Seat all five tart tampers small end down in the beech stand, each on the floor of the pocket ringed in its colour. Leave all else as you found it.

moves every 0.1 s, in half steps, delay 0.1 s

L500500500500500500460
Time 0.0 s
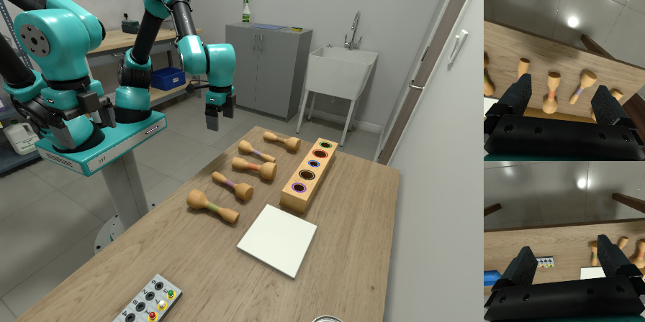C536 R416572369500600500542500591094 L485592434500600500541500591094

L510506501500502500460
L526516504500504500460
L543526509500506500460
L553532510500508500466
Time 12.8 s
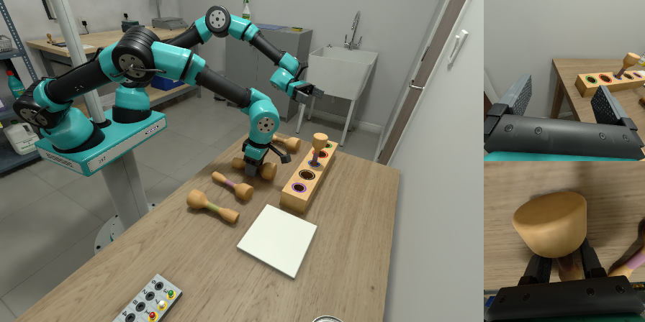C536 R513629415490599504458500409045 L577590494563508423423500437094

hold
hold
R500500500500500500460
R500500500500500500460
R500500500500500500460
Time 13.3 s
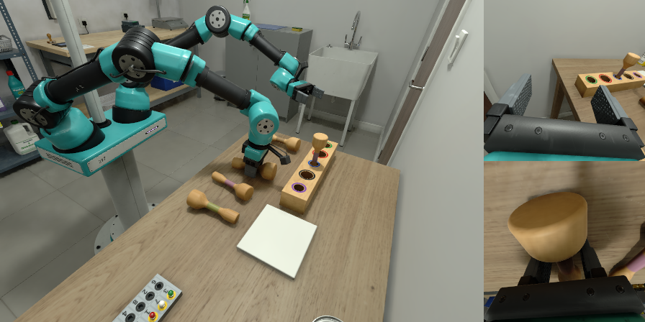C536 R512629414491599504458500409042 L577590494563508423423500437094

R500500500500500500467
hold
hold
R500494500
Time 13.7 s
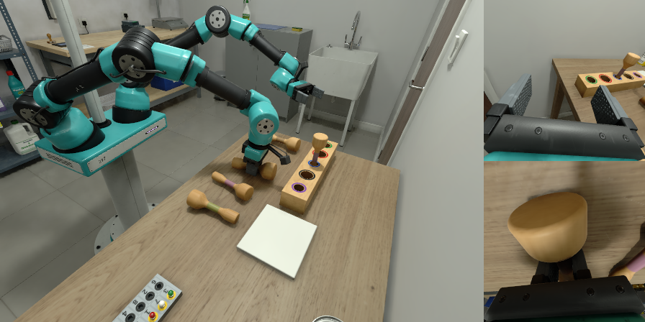C536 R512629414491599504458500409021 L577590494563508423423500437094

R500482500
R508468503497500492500
R523460510493500483500
R538454517486500471500
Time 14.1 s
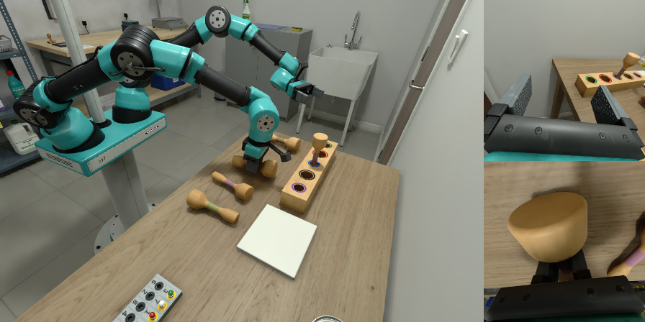C536 R513626415493600504458500409021 L577590494563508423423500437094

R550448522479500460500
R560444525476500454500
R569442528478500452500
R575442530478500450500
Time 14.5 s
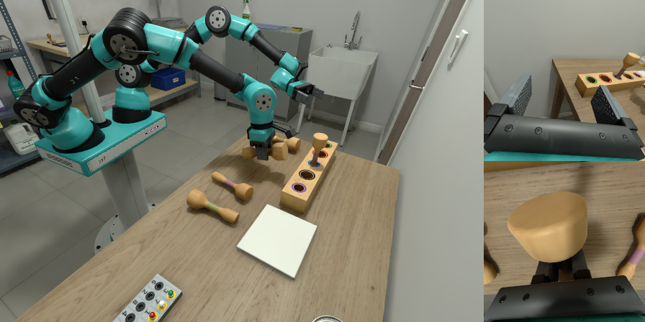C536 R523615419519598490458499409021 L577590494563508423423500437094

R579444530478500452500
R580450526480500453500
R584456521480500453500
R584462517480500455500
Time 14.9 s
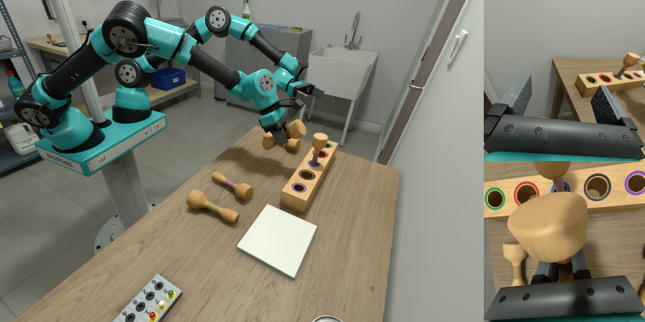C536 R540603425551582475457499410021 L577590494563508423423500437094

R583470513480500455500
R581474507480500455500
R578482498478500454500
R578486492476500452500
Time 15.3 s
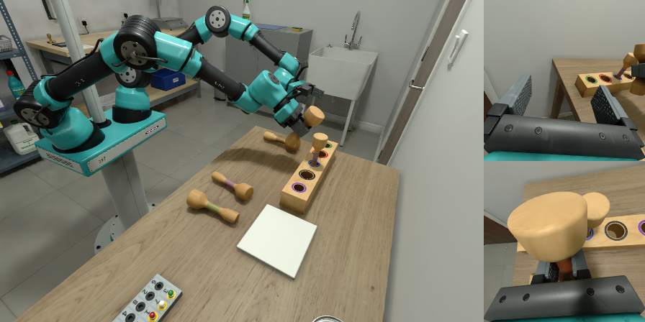C536 R557596428573558464456500410021 L577590494563508423423500437094

R569496488478498456500
R557502485483498461500
R539506485488500471500
R523508488492500481500
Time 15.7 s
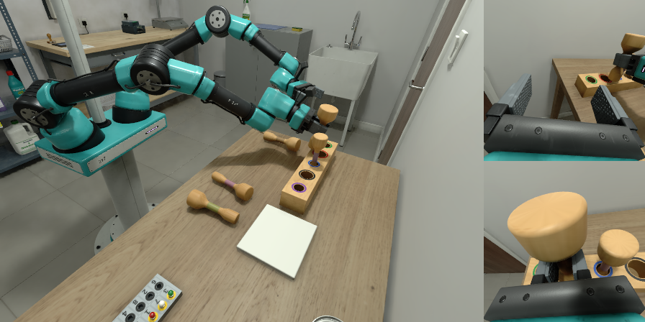C536 R572595426587527458456500410021 L577590494563508423423500437094

R509504493495500490500
hold
hold
hold
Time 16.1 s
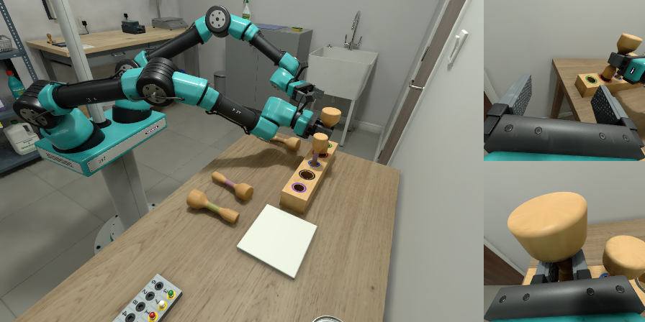C536 R575596424589518457456500410021 L577590494563508423423500437094

R500504500
R498508500
R498514500
R498516500
R500522500
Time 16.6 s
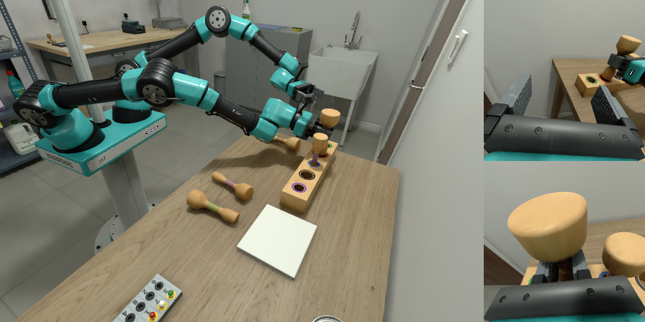C536 R575597424589518457456500410021 L577590494563508423423500437094

R500526500
R500532502
R500532502500498500500
R500530500
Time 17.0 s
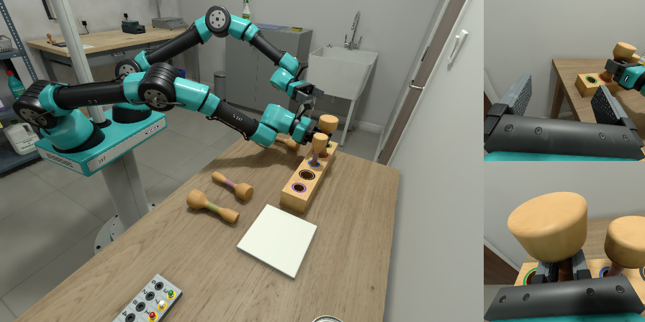C536 R575603424589518457456500410021 L577590494563508423423500437094

R500528498
R500524500
R500518500
R500508500
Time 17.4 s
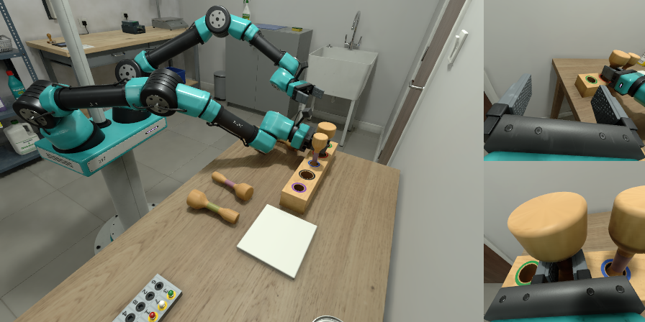C536 R575609424589518458457500410021 L577590494563508423423500437094

hold
hold
R500502500500500500520
hold
R498500500
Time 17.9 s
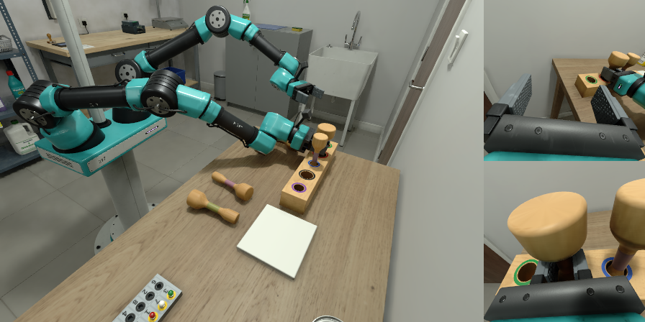C536 R575610424589518458457500410027 L577590494563508423423500437094

R494498502
R485496507
R471494514
R456490522
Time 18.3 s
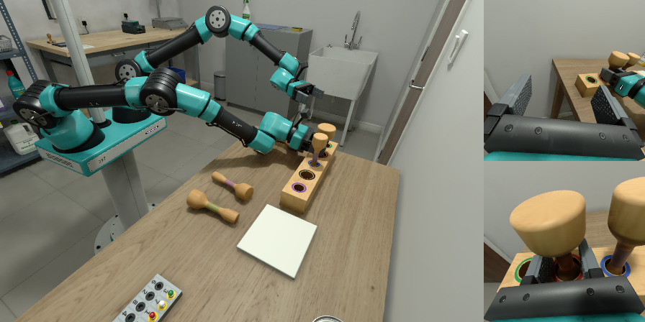C536 R573610425589518458457500410041 L577590494563508423423500437094

R444490525500502502500
R435492513505508510500
R428496498512514519500
R418500483517520531500
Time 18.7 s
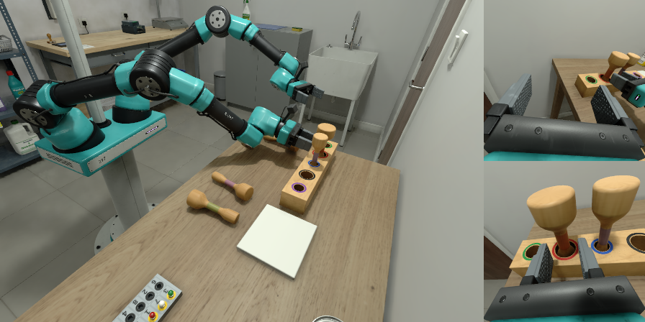C536 R561608429587521456455500411041 L577590494563508423422500437094

R411504471519522539500
R409506461524522542500
R408508455526520544500
R406510450526518544500
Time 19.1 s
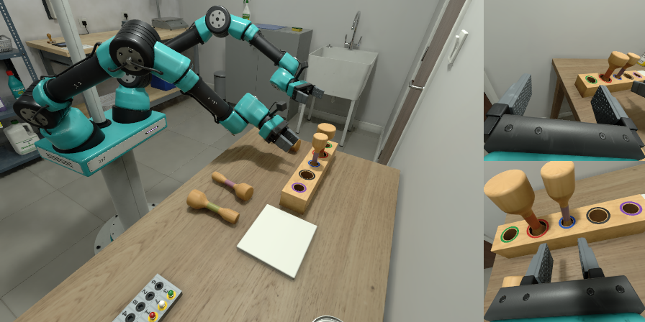C536 R543609423572547449442499418041 L577590494563508423422500437094

R403510446528514544500
R407510441530512546500
R411510441530510544500
R415512445531508542500
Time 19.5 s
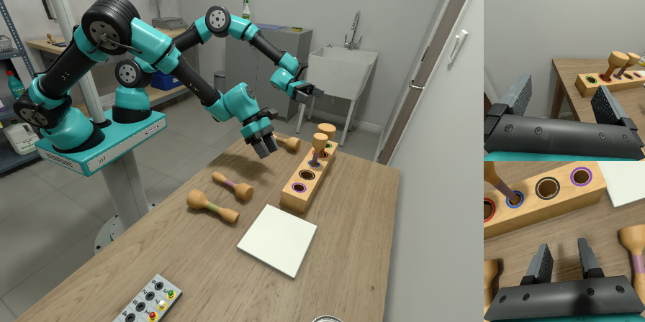C536 R523610412547576455435495424041 L577590494563508423422500437094

R420508448533506539500
R426508452535504539500
R434506457537502537500
R443506467537500531500
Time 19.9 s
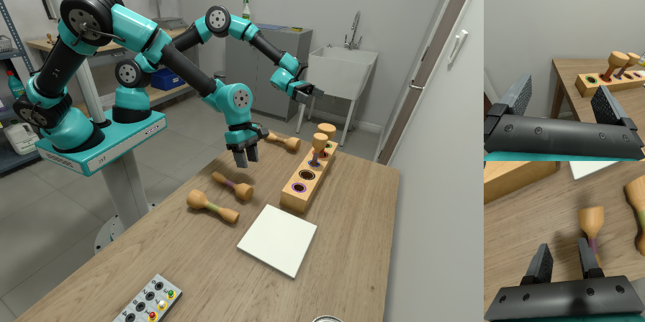C536 R505612400520594474434494426041 L577590494563508423423500437094

R456504472532500525500
R470502478526500518500
R483502489517498511500
R492500497508498505500
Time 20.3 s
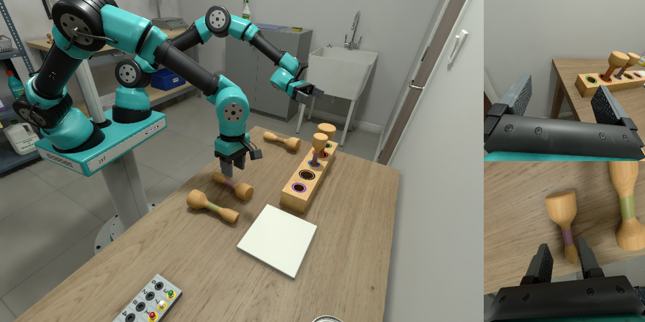C536 R495613394502600497434499425041 L577590494563508423423500437094

hold
hold
hold
R500524500
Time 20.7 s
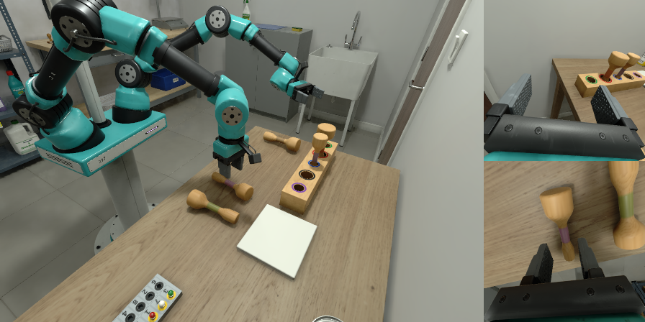C536 R494613393499600501435500424041 L577590494563508423423500437094

R500548500
R500562500
R500560500
R500552500
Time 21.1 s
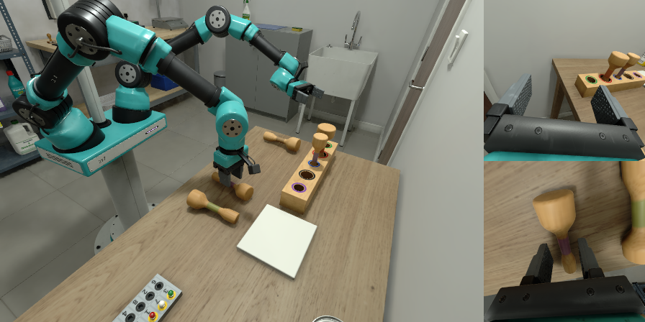C536 R494623393499600501435500424041 L577590494563508423423500437094

R500532500
R500516500
hold
hold
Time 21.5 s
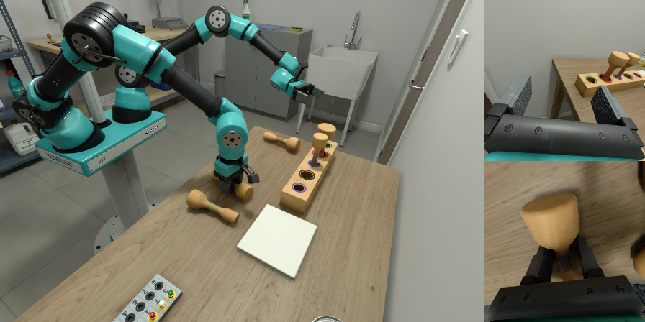C536 R494630393499600501435500424041 L577590494563508423423500437094

hold
R500500500500500500460
hold
hold
hold
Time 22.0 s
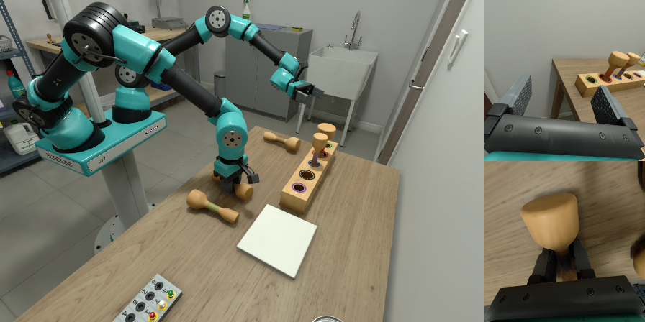C536 R494630393499600501435500424024 L577590494563508423423500437094

hold
hold
R500494500
R500482500
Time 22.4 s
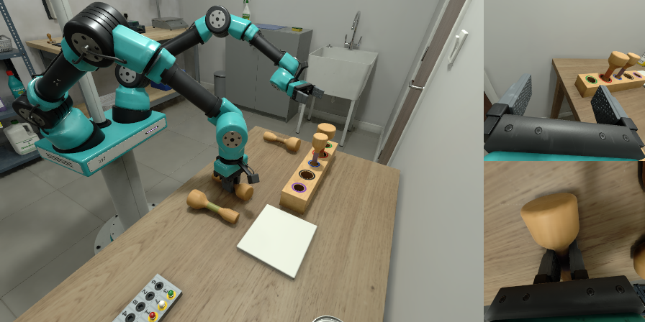C536 R494630393499600501435500424017 L577590494563508423423500437094

R508470497496500494500
R520464494487500485500
R533458489478500476500
R543452486473498466500
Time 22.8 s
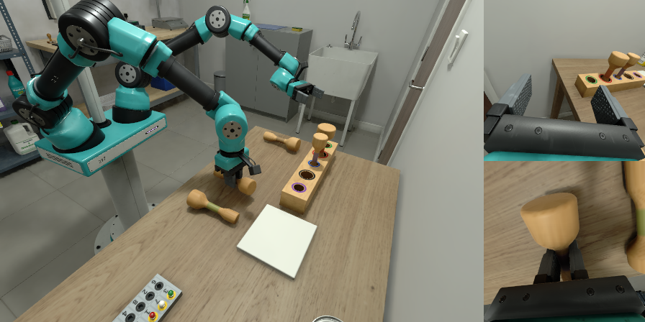C536 R497623392507600494435500424017 L577590494563508423423500437094

R551450486471498460500
R555450485471498460500
R555454485471496464500
R557454485473496464500
